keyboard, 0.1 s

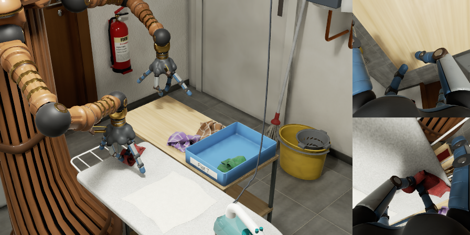R -255 1210 1678, -1 100 3, 65 -1 76, 4, tips 0 1 175, 122 0 174, 1 24 176, -124 0 174. L -86 1145 2160, 0 100 0, -50 0 -87, 34, tips 0 27 179, 146 0 157, 0 -27 179, -146 0 158. Base. Camera 2124, -1 52 86, 100 2 0

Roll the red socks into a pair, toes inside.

R> d2 r5 w3 k2 q1 j1 x4 index -2 0 1
